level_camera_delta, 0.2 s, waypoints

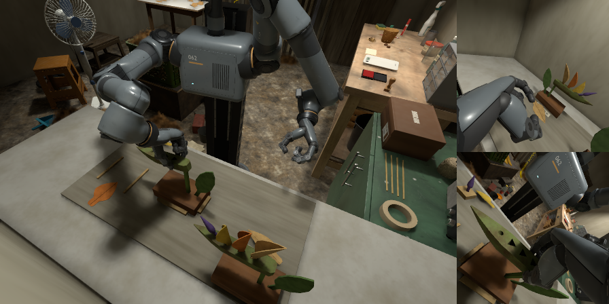R -138 500 460, 26 96 -13, 43 0 90, 29, tips 17 21 124, 25 67 124, 6 66 124, -14 43 56. L 200 488 469, -72 51 -46, -55 -2 84, 14, tips 17 -25 108, 26 -67 109, 6 -44 75, -13 -40 66. Base. Camera 691, 3 71 70, 100 -4 0

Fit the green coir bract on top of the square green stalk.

R501507499501500500485t502517497i499493498m500494498r500500500 L500501499500500500501t500500500i500500500m500500500r500500500 B500500500
